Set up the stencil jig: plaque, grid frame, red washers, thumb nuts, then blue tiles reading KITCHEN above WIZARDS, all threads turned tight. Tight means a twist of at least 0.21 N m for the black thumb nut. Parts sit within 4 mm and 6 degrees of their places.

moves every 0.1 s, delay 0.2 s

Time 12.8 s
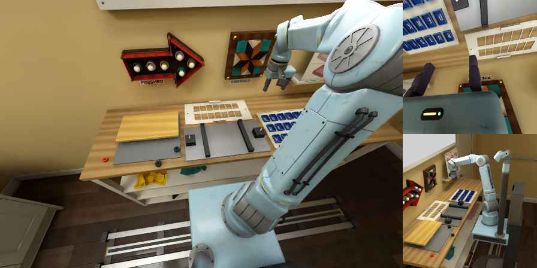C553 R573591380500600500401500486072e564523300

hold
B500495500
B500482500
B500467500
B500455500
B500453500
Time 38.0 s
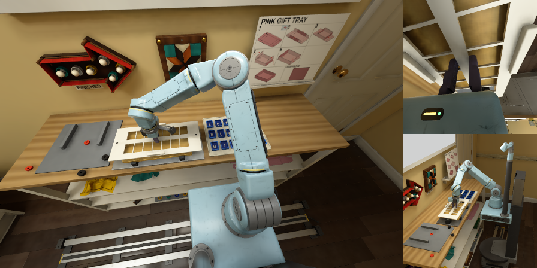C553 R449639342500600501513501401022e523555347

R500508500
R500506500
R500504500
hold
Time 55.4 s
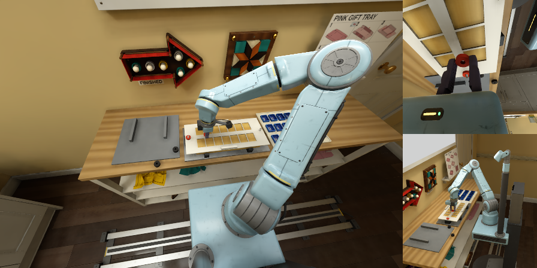C553 R512632347499600500513500401025e578542328

R563500512e541505466
R564501512e538507465
R563501512500500500500e532508466
R563500512e528508467
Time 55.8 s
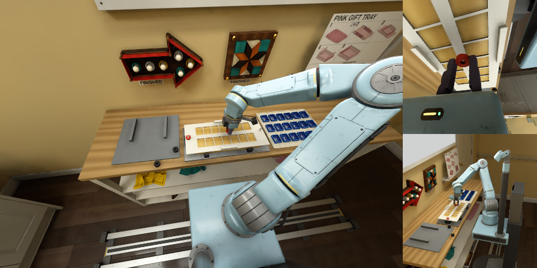C553 R539632352499600500513500401025e598544314

R561500512e524508471
R561500512e521509475
R554502510e517509481
R536507507
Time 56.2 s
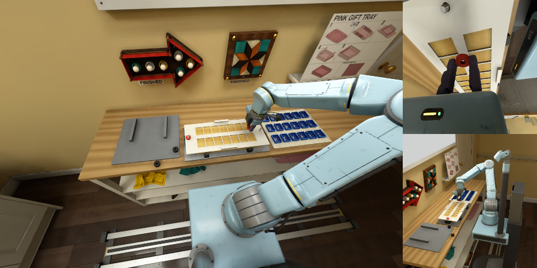C553 R570632358499600500513500401025e613549297

R519510504
R506507502
hold
R500500500
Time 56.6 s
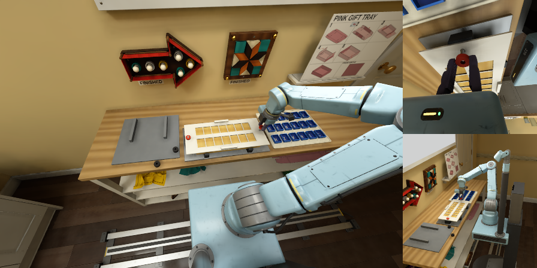C553 R580635360499600500513500401025e617551295

hold
hold
R499501501501500500500
R499504501502500499500
R499507501
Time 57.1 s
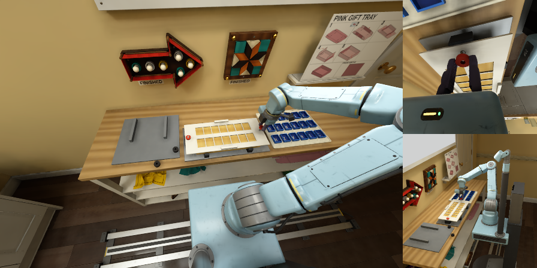C553 R580636360499600500513500401025e617551295

R499509501
R500509500
R500508500
R500506500
